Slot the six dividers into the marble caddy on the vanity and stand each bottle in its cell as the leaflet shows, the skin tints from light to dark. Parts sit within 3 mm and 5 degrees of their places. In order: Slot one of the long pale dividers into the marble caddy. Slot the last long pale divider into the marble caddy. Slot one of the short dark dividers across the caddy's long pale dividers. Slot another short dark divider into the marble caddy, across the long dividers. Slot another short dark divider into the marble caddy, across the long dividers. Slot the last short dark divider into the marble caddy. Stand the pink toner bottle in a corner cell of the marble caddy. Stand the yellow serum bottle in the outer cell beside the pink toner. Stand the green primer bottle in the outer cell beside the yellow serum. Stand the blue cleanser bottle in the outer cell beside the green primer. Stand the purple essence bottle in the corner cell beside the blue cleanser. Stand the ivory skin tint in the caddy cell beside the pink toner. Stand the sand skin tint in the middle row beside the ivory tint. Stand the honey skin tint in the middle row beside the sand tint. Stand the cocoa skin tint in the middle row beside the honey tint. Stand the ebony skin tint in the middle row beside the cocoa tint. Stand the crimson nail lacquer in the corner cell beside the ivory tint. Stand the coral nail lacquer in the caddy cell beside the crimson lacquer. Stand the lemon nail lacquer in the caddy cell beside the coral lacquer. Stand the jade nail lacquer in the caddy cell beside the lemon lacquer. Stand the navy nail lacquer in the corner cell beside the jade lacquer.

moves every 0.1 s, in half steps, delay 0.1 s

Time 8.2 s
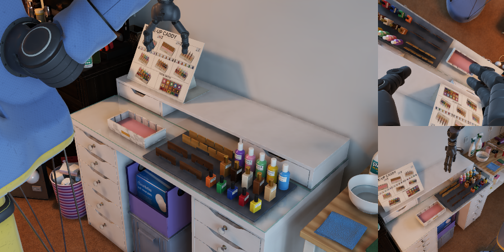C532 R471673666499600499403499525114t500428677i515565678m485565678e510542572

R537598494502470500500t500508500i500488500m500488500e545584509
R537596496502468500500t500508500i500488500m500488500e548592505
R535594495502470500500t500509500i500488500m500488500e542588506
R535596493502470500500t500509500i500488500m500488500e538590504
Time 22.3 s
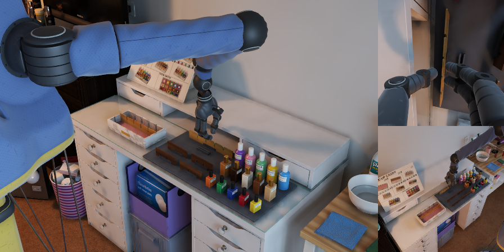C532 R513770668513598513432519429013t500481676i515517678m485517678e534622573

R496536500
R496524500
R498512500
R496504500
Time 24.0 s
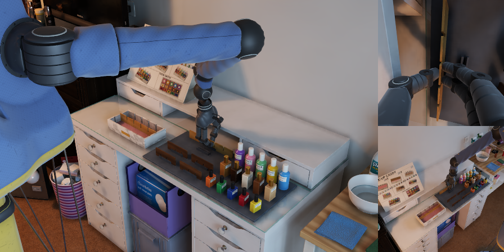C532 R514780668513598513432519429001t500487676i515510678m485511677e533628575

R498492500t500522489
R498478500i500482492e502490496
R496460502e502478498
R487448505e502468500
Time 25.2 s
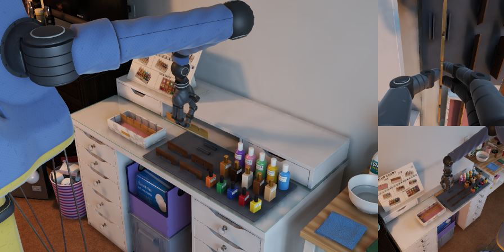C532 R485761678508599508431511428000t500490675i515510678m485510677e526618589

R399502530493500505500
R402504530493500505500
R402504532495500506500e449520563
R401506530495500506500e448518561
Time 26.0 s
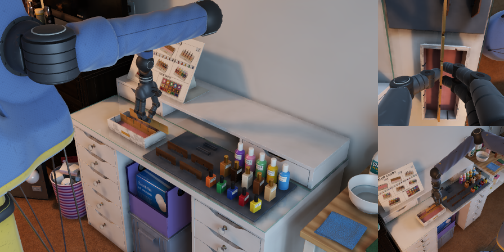C532 R442764693499600499431499427000t500490675i515510678m485511677e504625617

R415508526496500504500
R433508524498500504500
R452510513
R477508506
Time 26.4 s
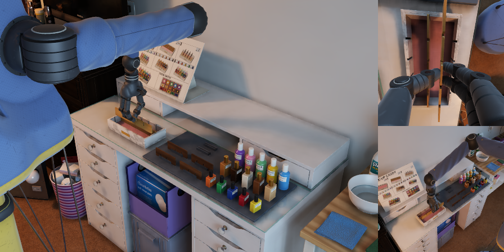C532 R426766699496600496431494428000t500490675i515510678m485510677e492631627

R492504501500500500500
hold
hold
hold
R498498500
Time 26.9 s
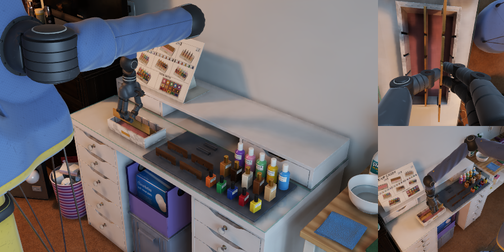C532 R424767699496600496431494428000t500490675i515510678m485511677e490632629

hold
R500500498
hold
hold
Rt500519490i500481491m500482491
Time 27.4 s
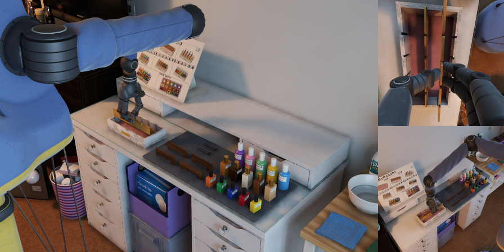C532 R424768699496600496431494428000t500490675i515510678m485510677e490633629

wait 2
R496500500500502498500
R496504500502502496500
R496506498
R498504498500500498500
R498504500
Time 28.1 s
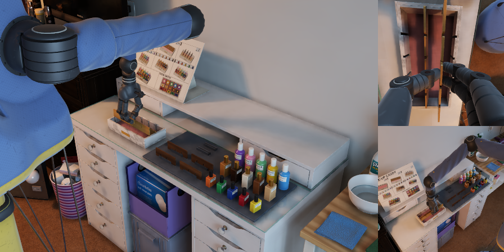C532 R424769699497600497430496428000t500490675i515510678m485510677e490633629

R498504500
R498504500
R496502500
R496504498
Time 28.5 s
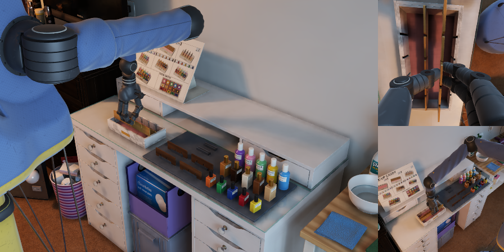C532 R424770699498600497430496428000t500490675i515510678m485510677e489634629

R498504498
R498502500
hold
hold
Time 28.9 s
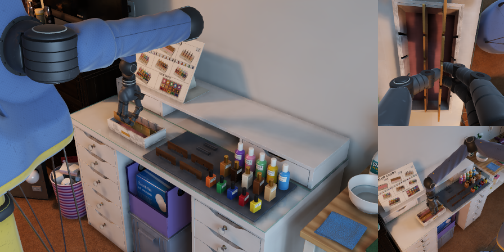C532 R424771699498600497430496428000t500490675i515510678m485510677e489635629

hold
R498506500e496502504
R498518500
R496522500
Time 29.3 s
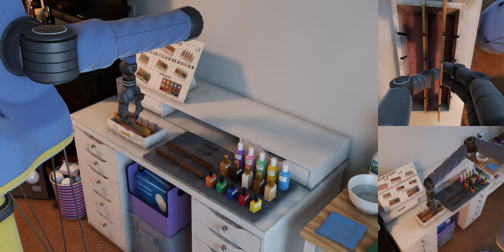C532 R424773699498600497430496428000t500490675i515510678m485510677e489635629

R498520498
R498516498
R498508500
R498502500
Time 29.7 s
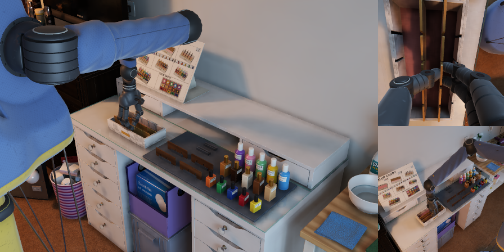C532 R424778699498600496430496428000t500490675i515510678m485510677e488638630

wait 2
Rt500509496i500490496m500491496
Rt500499500i500499500m500499500
Rt500499500i500501500m500501500
Rt500498500i500503500m500503500
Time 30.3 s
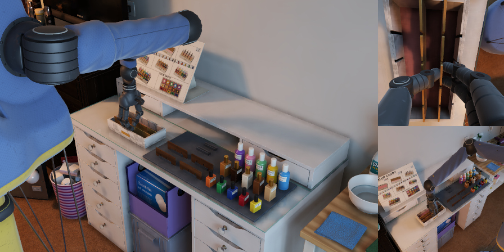C532 R424778699498600497430496428000t500489675i515510678m485511677e488638630

Rt500497500i500504500m500504500
Ri500504500m500504500
Ri500504500m500504500
Ri500505500m500505500
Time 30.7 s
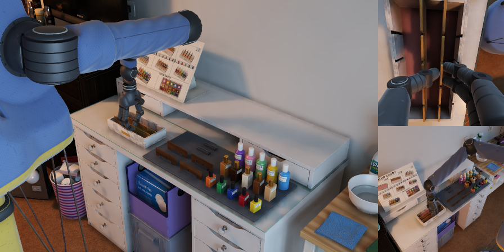C532 R424778699498600497430496428005t500485676i515512678m485513677e488638630

hold
Ri500505501m500505501
R496490498
R496470498i500505502m500505502
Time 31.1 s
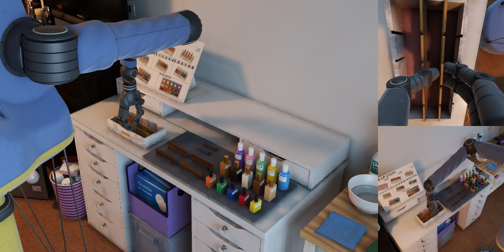C532 R424778699498600497430496428007t500485676i515514677m485514676e488638630

R500454496i500503501m500502501
R507446493t500498500i500501500m500499500
R520446480t500497501i500499500m500498500
R542444466m500499500e548462467
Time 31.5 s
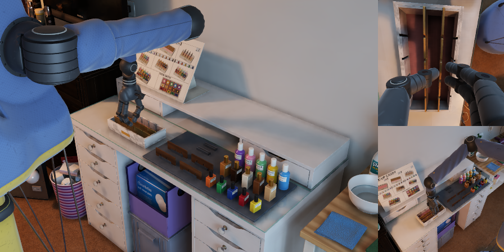C532 R425769698498600497430496428011t500484676i515518678m485518678e491633628

R561456452e559460454
R576476443t500499500
R582494440
R582508440498498502500
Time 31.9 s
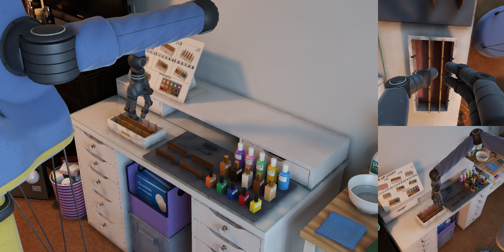C532 R438760688498600497430497428013t500482677i515517678m485517678e503625618

R582516442
R582520442e555502433
R580520440e551502435
R576518443500500500500e549506431
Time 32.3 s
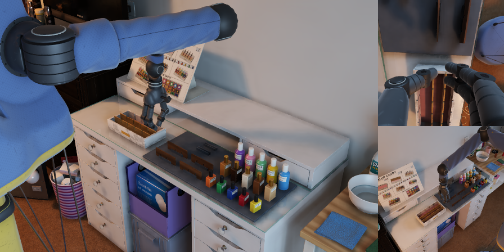C532 R457764675497600497431495428013t500482676i515517678m485517678e517625603

R565518450e540506440
R548516465
R526512478
hold
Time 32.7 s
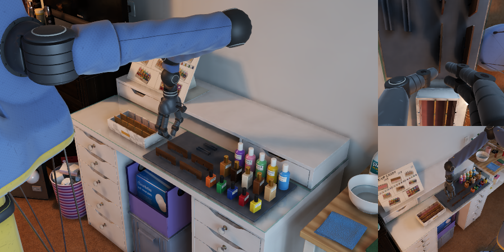C532 R471768664497600497431495428013t500482676i515517678m485517678e525625590

R498498498
hold
R498498498
R496508502
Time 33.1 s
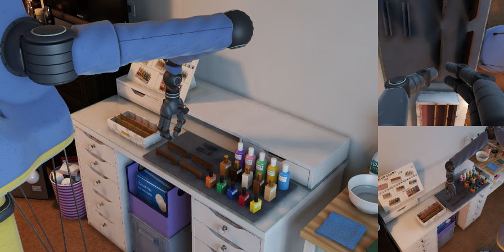C532 R473769663497600497431495428013t500482676i515517678m485517678e526626589

R487526509
R485538511
R493538505500498500500
R498528500
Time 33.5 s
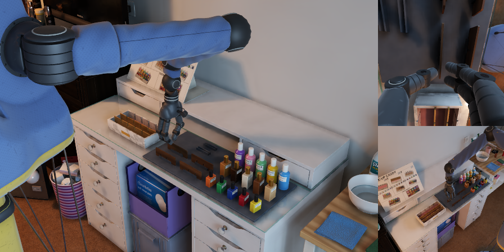C532 R471775664497600496431495428013t500482676i515517678m485517678e524630591

R498518498
R498508500
hold
hold
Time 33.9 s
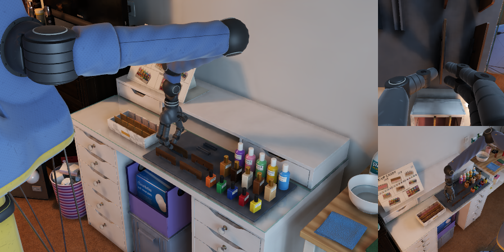C532 R471780664496600496432495427013t500482676i515517678m485517678e523633592

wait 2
Rt500504500i500496500m500497500
Ri500495500m500496500
Rt500504500i500495500
Rt500504500i500495500m500496500
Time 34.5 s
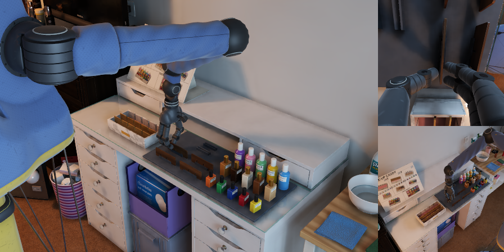C532 R471780665496600496432495427008t500484676i515515678m485515678e523633592

Rt500504500i500495500m500496500
Rt500504500i500495500m500496500
Rt500499500i500500499m500496500
Rt500505498i500495498m500497499
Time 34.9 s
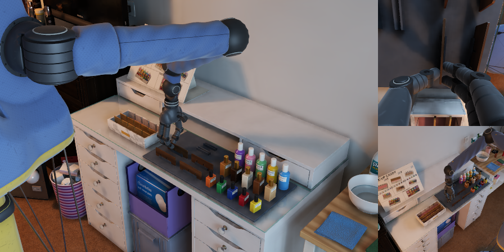C532 R471780665496600496432495427001t500487677i515511679m485511678e523633592

Rt500514494i500489495m500491496
Rt500523489i500482492m500486493
R498496500t500523487i500481491m500484492
R496484500t500523488i500480491m500483492
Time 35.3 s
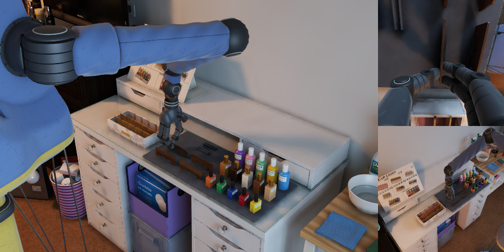C532 R471780665496600496432495427000t500489676i515510678m485510678e523633592

R496472500500502500500e502482500
R498460500500504500500
R496452502500506500500
R492458503498516500500
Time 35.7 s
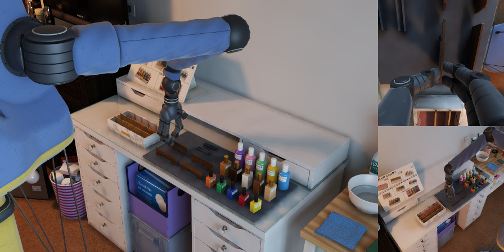C532 R471775665496600497431495428000t500489676i515510678m485510677e524629591

R491468507498526500500
R487476511500532500500
R485482513500534500500
R478486520498534500500
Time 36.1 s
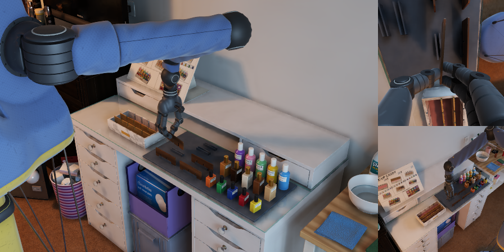C532 R469768666496600497419495442000t500489676i515510678m485510677e525627590

R469488531498534500500
R460488540500536500500e477514534
R453490548500536500500e472510539
R448490553500536500500
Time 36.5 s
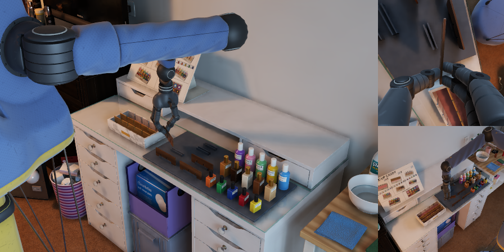C532 R464765673495600498406494465000t500489676i515510678m485510677e522630595

R448490555500536500500
R448490555500534500500
R446492557500534500500
R446494557500536500500
